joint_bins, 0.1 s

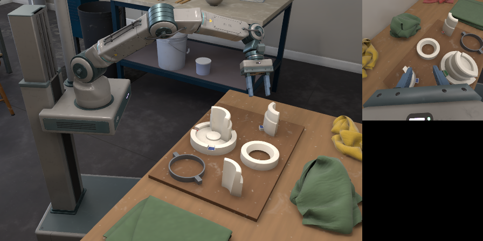R joints 19 52 44 68 -75 83 -72, 724 -99 988, 15 -63 -76, -97 -25 2, 54. Torso joints 473. Base. Camera 533 -1280 1615, -7 84 -54, 100 9 1

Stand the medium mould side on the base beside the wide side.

117 139 122 112 119 131 127 136 128 128 128 128
